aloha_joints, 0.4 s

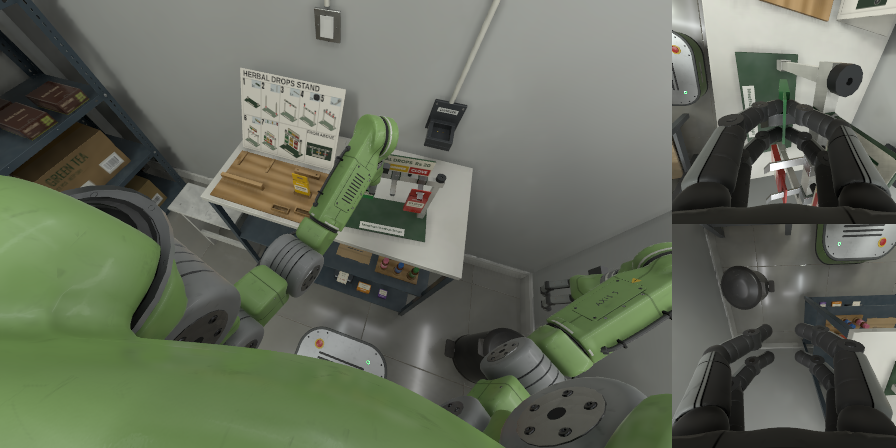R joints 40 -15 71 55 122 144 -7, 400 -465 149, 0 0 -100, 0 100 0, 25, tips 18 -20 147, 18 20 147, -18 21 147, -18 -20 146. L joints -16 -5 65 58 128 128 -25, 572 86 198, 29 4 -96, 95 11 29, 0, tips 18 7 146, 18 -7 146, -18 -7 146, -18 7 147. Torso joints 805. Base. Head 19 61. Camera 95 20 794, 46 16 -87, 33 -94 0
[-0.279, -0.089, 1.128, 1.019, 2.227, 2.234, -0.444, 0.00, 0.018, 0.007, 0.146, 0.018, -0.007, 0.146, -0.018, -0.007, 0.146, -0.018, 0.007, 0.147, 0.696, -0.257, 1.245, 0.951, 2.138, 2.520, -0.122, 0.19, 0.018, -0.020, 0.147, 0.018, 0.020, 0.147, -0.018, 0.021, 0.147, -0.018, -0.020, 0.146, 0.805, 0.000, 0.000, 0.000, 0.334, 1.061]

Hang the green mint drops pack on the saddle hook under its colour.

[-0.295, -0.142, 1.089, 1.125, 2.263, 2.116, -0.364, 0.00, 0.018, -0.001, 0.143, 0.018, 0.005, 0.141, -0.018, 0.007, 0.140, -0.018, -0.007, 0.140, 0.695, -0.257, 1.244, 0.952, 2.138, 2.520, -0.121, 0.20, 0.018, -0.020, 0.146, 0.018, 0.021, 0.147, -0.018, 0.021, 0.147, -0.018, -0.020, 0.147, 0.805, 0.000, 0.000, 0.000, 0.334, 1.061]
